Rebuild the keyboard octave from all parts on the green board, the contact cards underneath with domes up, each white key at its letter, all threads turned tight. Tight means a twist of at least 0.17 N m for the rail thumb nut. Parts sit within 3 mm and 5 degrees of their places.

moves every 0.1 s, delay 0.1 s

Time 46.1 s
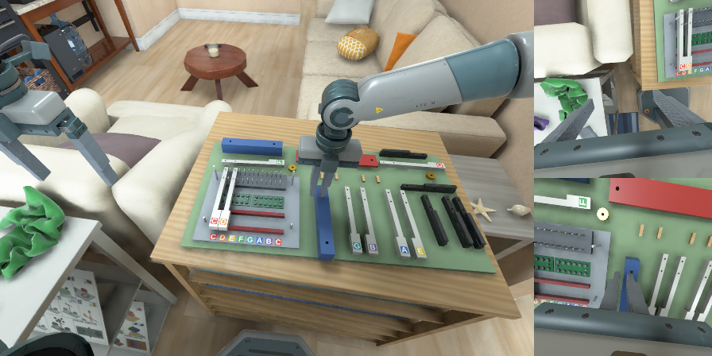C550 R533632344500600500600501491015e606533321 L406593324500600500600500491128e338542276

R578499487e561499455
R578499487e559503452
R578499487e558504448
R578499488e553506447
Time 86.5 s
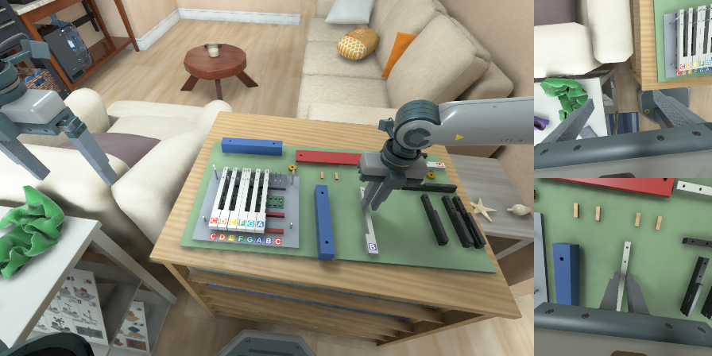C550 R565638337500600500600500490015e636543300 L405592324500600500600500491128e337542276

R501512499
R500516499
R500515499
R500512499
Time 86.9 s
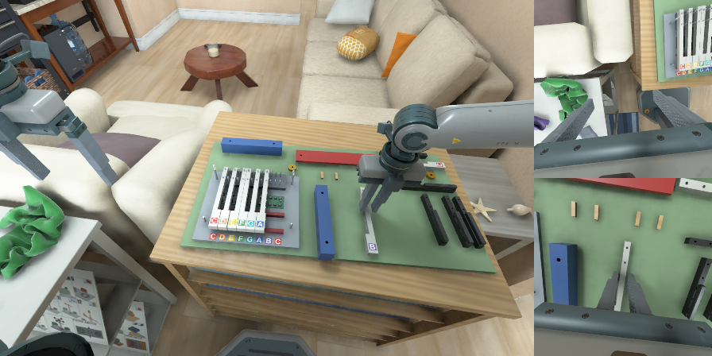C550 R565641337500600500600500490020e636545300 L405592324500600500600500491128e337542276

hold
hold
hold
hold
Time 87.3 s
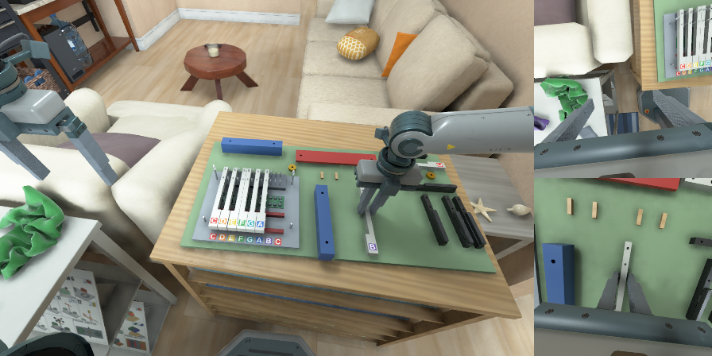C550 R565644337500600500600500490020e636547301 L405592324500600500600500491128e337542276

hold
hold
R501499499500499500489
hold
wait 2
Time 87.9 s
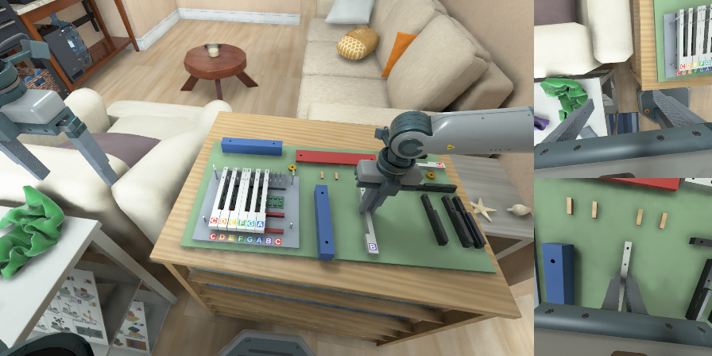C550 R565644337500600500600500491012e636547301 L405592324500600500600500491128e337542276

R500495499500500500497
R500486499
R495472501
R486455502e492474505
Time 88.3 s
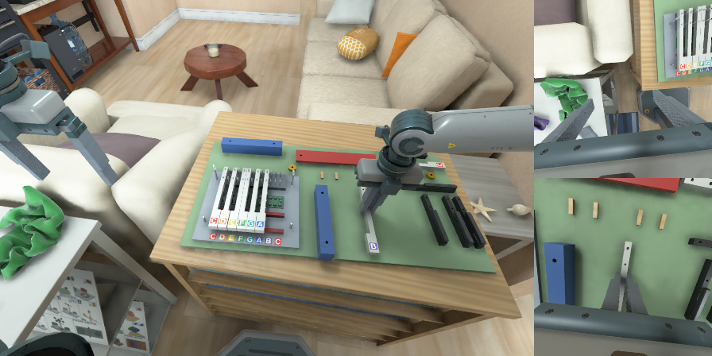C550 R565643337500600500600500491011e636546301 L405592324500600500600500491128e337542276

R470447505e479468516
R453449507e467469527
R439461510e452474538
R430476512
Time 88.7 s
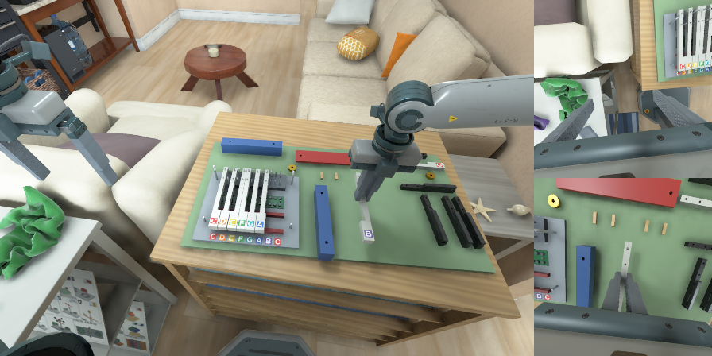C550 R556629339500600500600500491011e631538304 L405593324500600500600500491128e337542276

R425488513
R423495513
R423498513
R423500513e430502536
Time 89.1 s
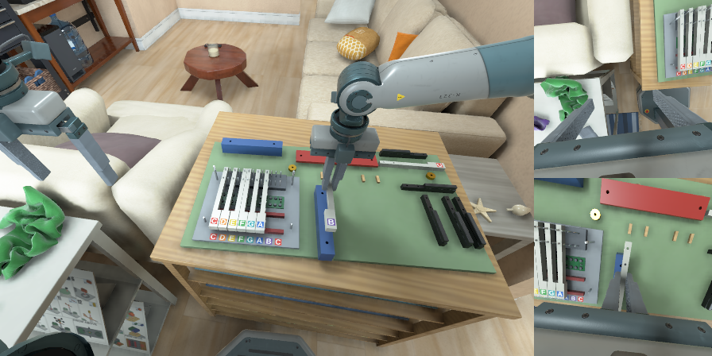C550 R534624343501600500600499491011e614534317 L405593324500600500600500491128e338542276

R426506512e430505532
R431514511
R443520509
R459521506
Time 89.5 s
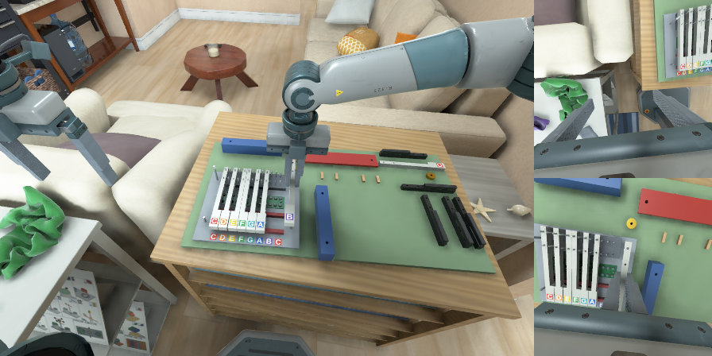C550 R511627348501600499600499491011e593535328 L406593324500600500600500491128e338542276

R476517504
R488510502
R496505500
R499502499
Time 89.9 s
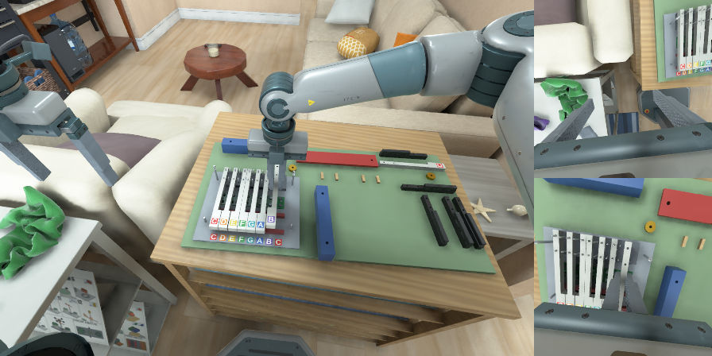C550 R503632349500600499600500491011e583540331 L406593324500600500600500491128e338542276

R500501499
hold
hold
hold
R501500499
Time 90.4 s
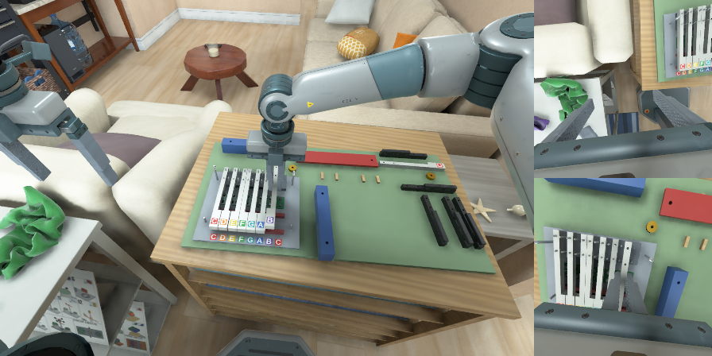C550 R503633349500600500600500491011e582540332 L406593324500600500600500491128e338542276

R502501500
R502503500
R502505500
R501508499
R501509499
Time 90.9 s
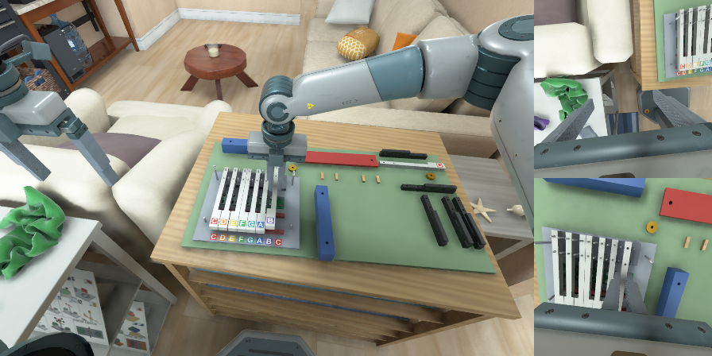C550 R503634349500600500600500491011e582541332 L406593324500600500600500491128e338542276

R501511499
R501512499
R501512499
R500511499
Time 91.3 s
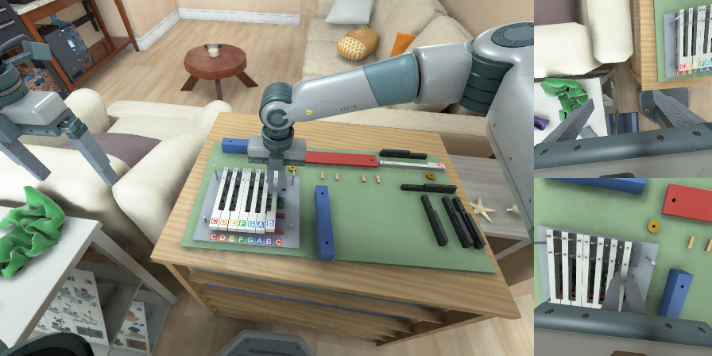C550 R503638349500600500600500491011e582543332 L406593324500600500600500491128e338542276

R500508499
hold
hold
hold
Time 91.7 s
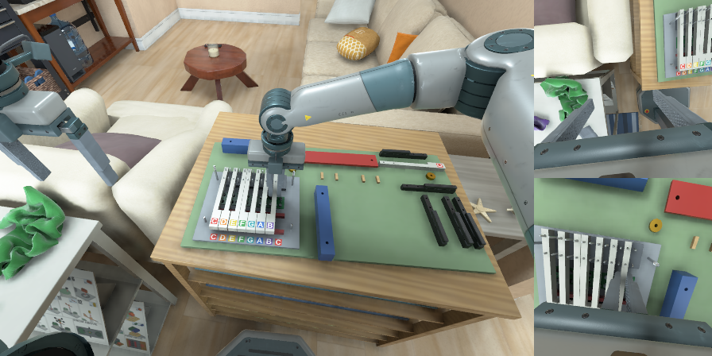C550 R503640349500600500600500491011e582545332 L406593324500600500600500491128e338542276

R501500499500501500504
hold
R501498499
R501491498
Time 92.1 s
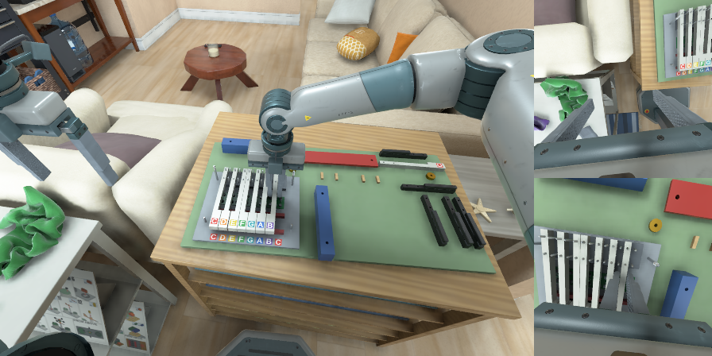C550 R503640349500600500600500490015e582545332 L406593324500600500600500491128e338542276

R502481499500501500500
R507467500500508500500
R514457503500517500500e513471493
R525460506500532500500e522471490
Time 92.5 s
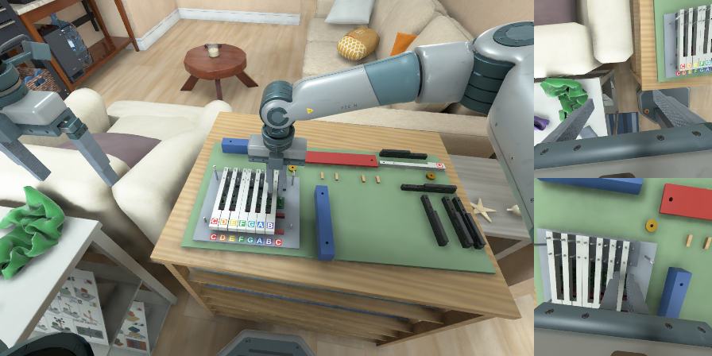C550 R504635350500600500599500487015e582543332 L406593324500600500600500491128e338542276

R536469509500546500500e528476488
R546482512500559500500e536485486
R551491514500566500500e538491485
R554496515500570500500e538493484
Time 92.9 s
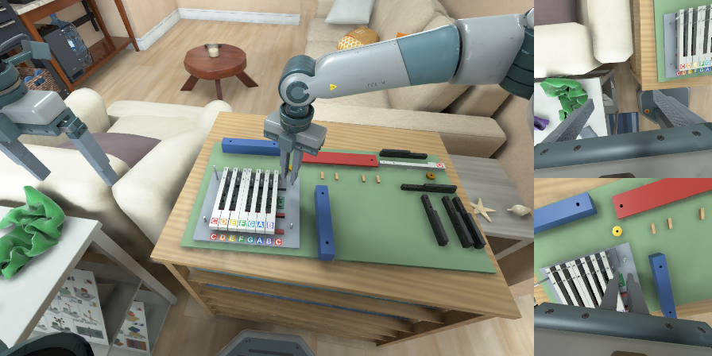C550 R514625353500600500582500443015e590535329 L406593324500600500600500491128e338542276

R555498515500572500500e538495483
R556498515500573500500e537494482
R556499515500573500500e536495481
R557499515501573500500e533494481
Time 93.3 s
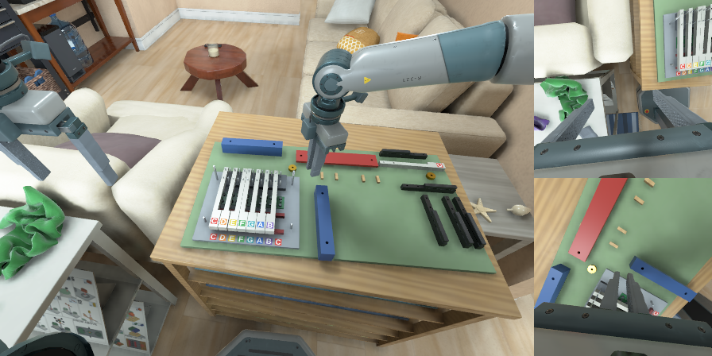C550 R530625357500600500521500402015e602532323 L406593324500600500600500491128e338542276

R557499515501573500500
R556499515501573500500
R556499515500574500500
R556499515500573500500e526499482
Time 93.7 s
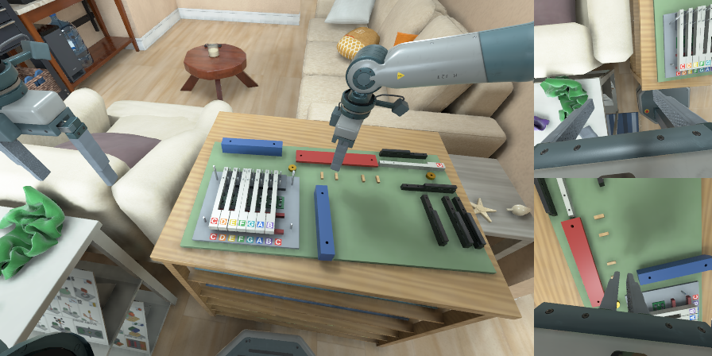C550 R547625362500600501447500415015e613531317 L406593324500600500600500491128e338542276

R557499515500573500500e523497483
R557499515500573500500e520496484
R556499515500573500500
R556499515500573500500
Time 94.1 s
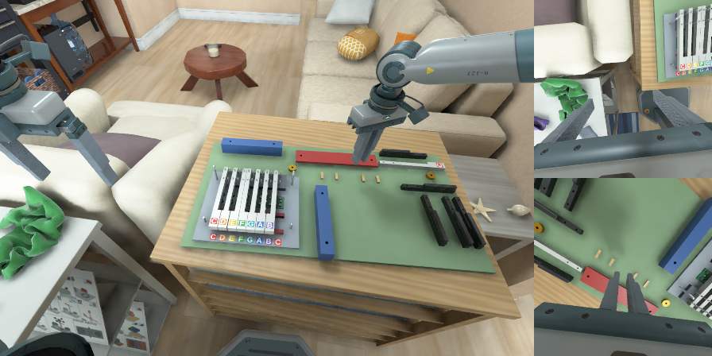C550 R564625367500600500403500476015e621530311 L405593324500600500600500491128e337542276

R556499515500573500500
R556500515500573499500
R557502515500573499500e511500490
R556508515500573499500e510505492
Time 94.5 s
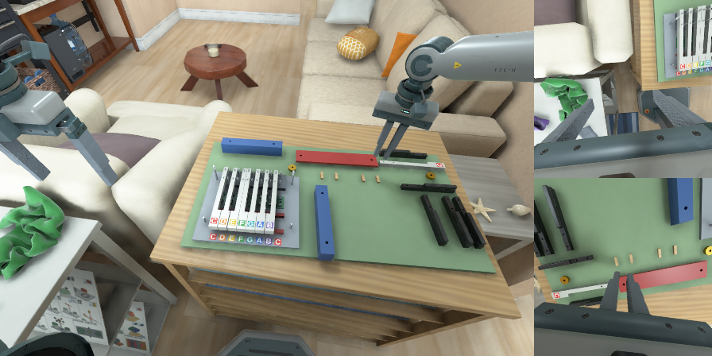C550 R581625372500600500414500550015e627530306 L405592324500600500600500491128e337542276

R555516515500573500500e511516494
R552526514501569500500e510525498
R548533513500563500500
R538531510501549499500
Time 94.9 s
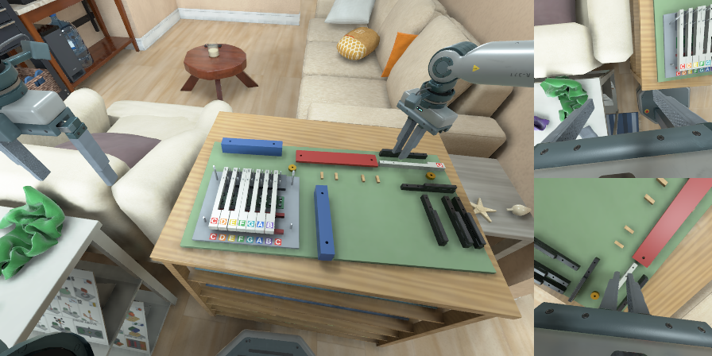C550 R597630377500600500472500596015e630533304 L405593324500600500600500491128e337542276

R528524507500536499500
R517514503501521499500
hold
hold
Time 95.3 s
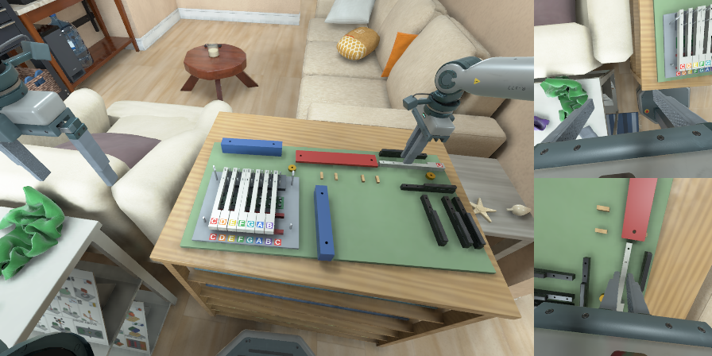C550 R605638379500600500510500600015e631539304 L405593324500600500600500491128e337542276

hold
R500500499500500500500
hold
R500500499500500500505
R499504499
R499508500500499500500
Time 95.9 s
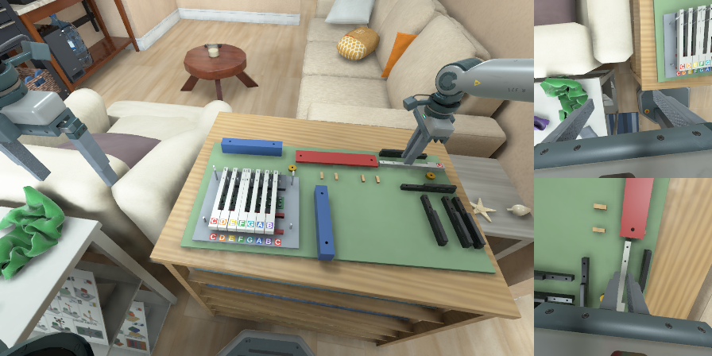C550 R606638379500600500511500599015e632539304 L405593324500600500600500491128e337542276

R499512499
R499512500
R500509499
R500506499
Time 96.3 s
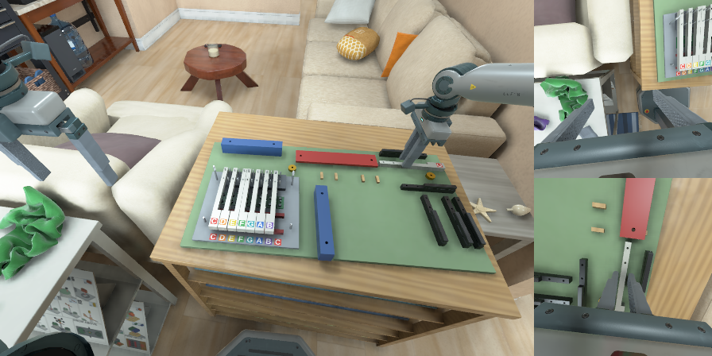C550 R606641379500600500511500599020e631541305 L405593324500600500600500491128e337542276

hold
hold
hold
hold
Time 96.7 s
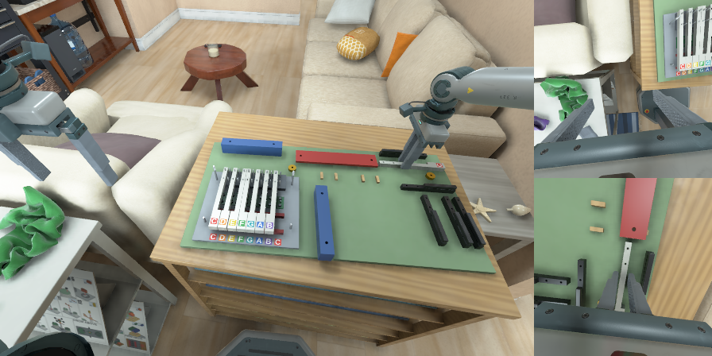C550 R605643379500600500511500599020e631542305 L405593324500600500600500491128e337542276

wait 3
R499499500
hold
hold
R500500499
hold
hold
R501499499500500500479
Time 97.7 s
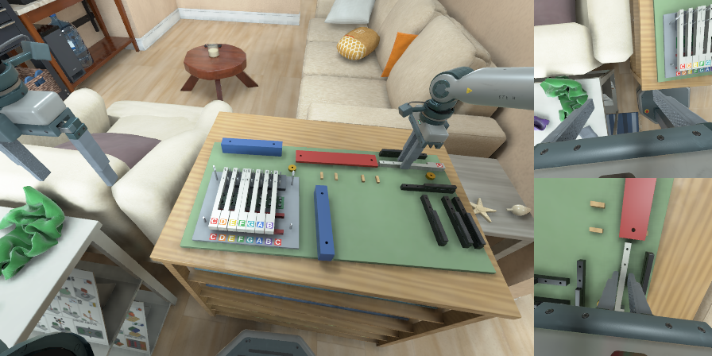C550 R605643380500600500511500599020e631542305 L405593324500600500600500491128e337542276

hold
hold
R500499499
R500494499
R500486499
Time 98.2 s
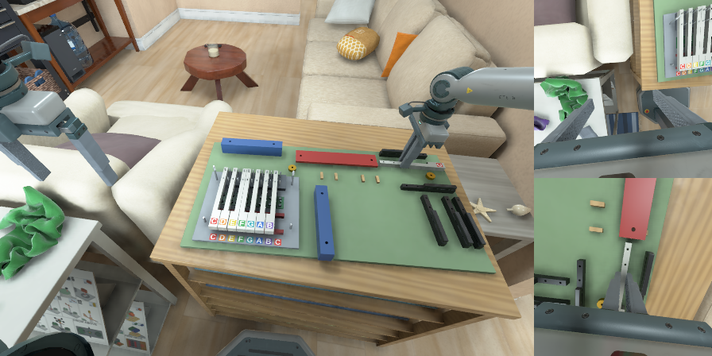C550 R605643380500600500511500599011e631542305 L405593324500600500600500491128e337542276

R498471498500498500500
R496455497500495500500
R488447495500484500500
R478448492499470500500e497474496
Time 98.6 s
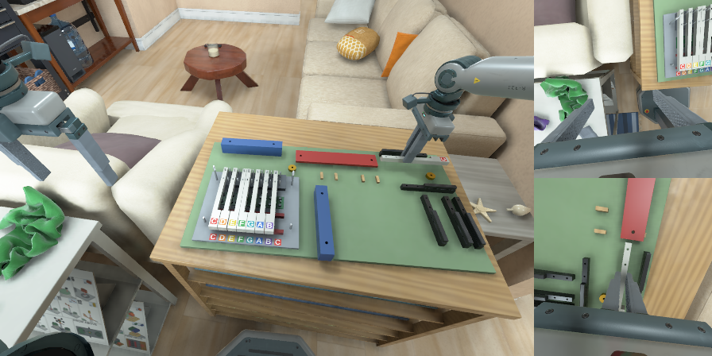C550 R605635379500600500508500600011e631539304 L405593324500600500600500491128e337542276

R466460489499454500500e494480500
R457476486499441500500e491487505
R450488484499432500500
R447495483500427501500
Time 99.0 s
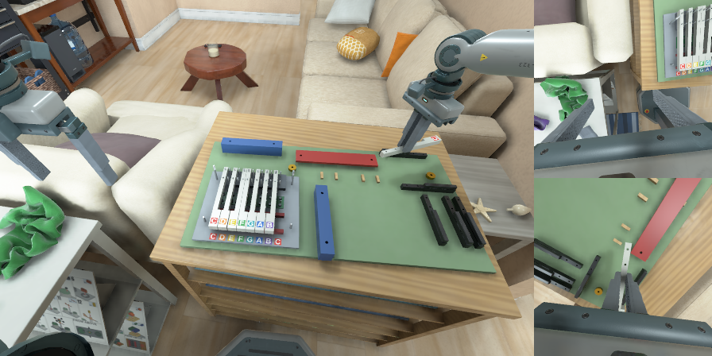C550 R595623377500600500462500592011e631531303 L405592324500600500600500491128e337542276

R445498482500425501500
R445499481500424501500
R445499481500424501500e484502515
R445499482500424501500e481502517
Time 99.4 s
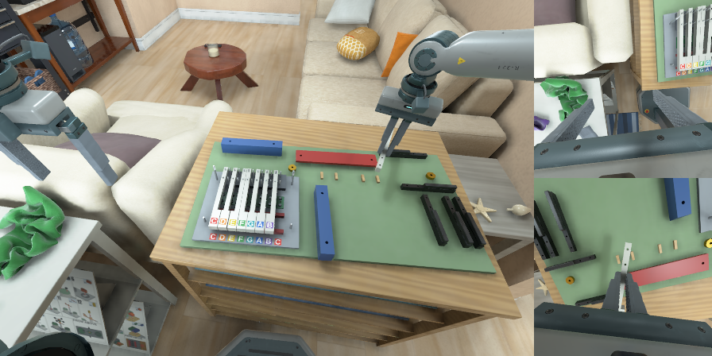C550 R578622372500600500408500538011e628532306 L405592324500600500600500491128e337542276

R445499482500424500500e479501518
R445499482500424501500e477503519
R445499481500424501500e475504520
R445499481500424501500e474505520
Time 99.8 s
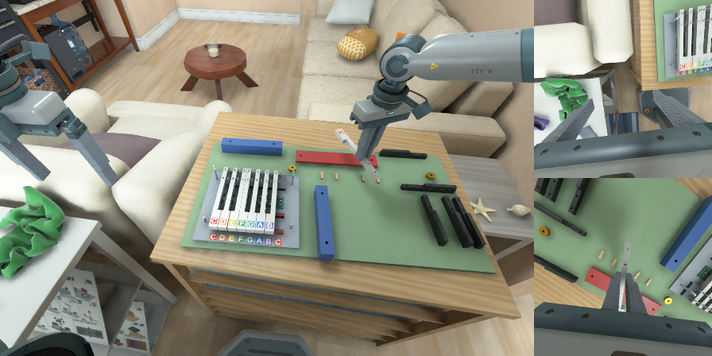C550 R561622367500600500408500460011e622532310 L405593324500600500600500491128e337542276

R445499482500424501500e473505520
R445499482500424501500e470505521
R445500482500424501500
R445500481500424501500
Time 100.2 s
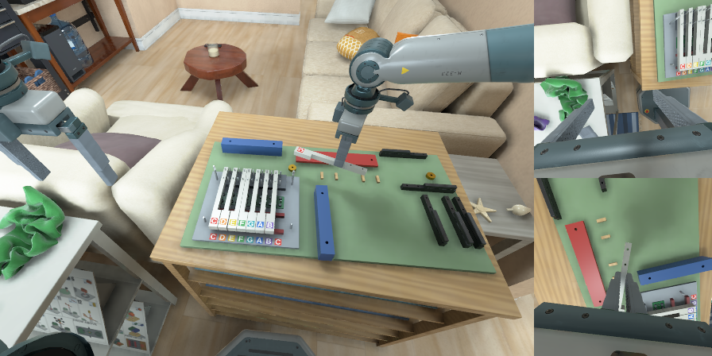C550 R544622361500600500465500406011e615532316 L405593324500600500600500491128e338542276

R445499481500423501500
R445499482500424500500e461506521
R445499482500424500500e460505520
R445499482500424500500e459505519
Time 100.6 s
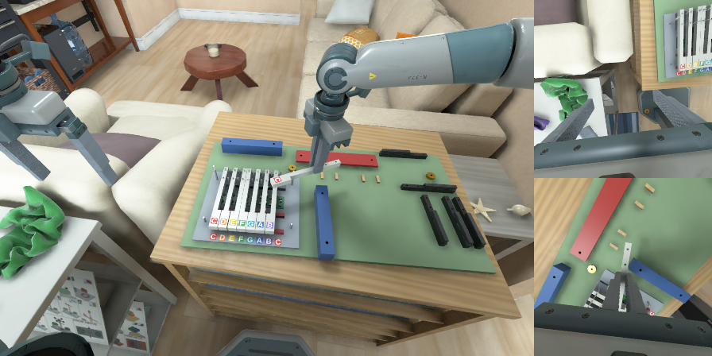C550 R528622356500600500543500410011e605534322 L406593324500600500600500491128e338542276

R447502482500427501500e458508518
R452507484500433501500
R461512486500446501500
R473515490500461501500
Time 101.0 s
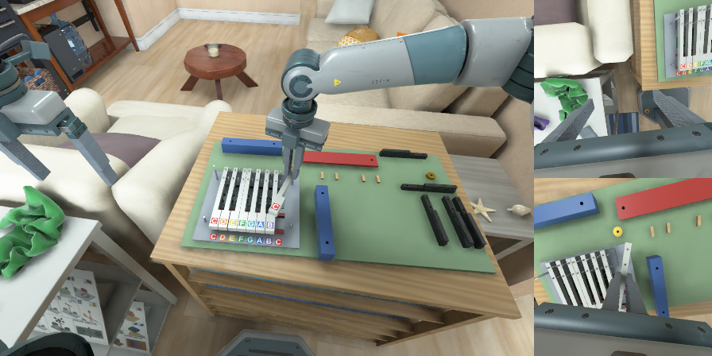C550 R512623352500600500593500463011e593536328 L406593324500600500600500491128e338542276

R484514494500476501500
R492510496
R497507498
R500504498500498500500
